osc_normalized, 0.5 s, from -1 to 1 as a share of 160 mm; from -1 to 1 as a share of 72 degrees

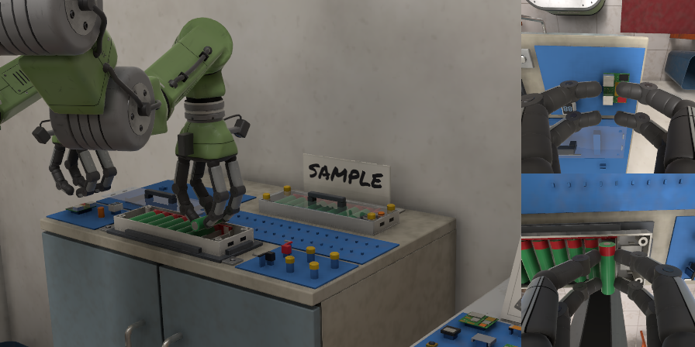R 401 -70 49, 0 0 -100, -1 -100 0, 12, tips 18 -14 146, 18 14 146, -18 13 146, -18 -15 146. L 408 242 33, 0 0 -100, 1 100 0, 14, tips 18 15 131, 18 -15 130, -18 -15 131, -18 15 131. Base. Camera -505 -939 427, 74 63 -24, 64 -77 -4

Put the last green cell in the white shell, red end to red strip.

[0.003, -0.014, -0.035, -0.001, 0.001, 0.007, 1.00, 0.000, 0.000, 0.000, 0.000, 0.000, 0.000, 0.000, 0.000, 0.000, 0.000, 0.000, 0.000, -0.012, 0.005, -0.051, 0.000, 0.000, 0.000, 0.79, 0.000, 0.000, 0.000, 0.000, 0.000, 0.000, 0.000, 0.000, 0.000, 0.000, 0.000, 0.000, 0.000, 0.000, 0.000]
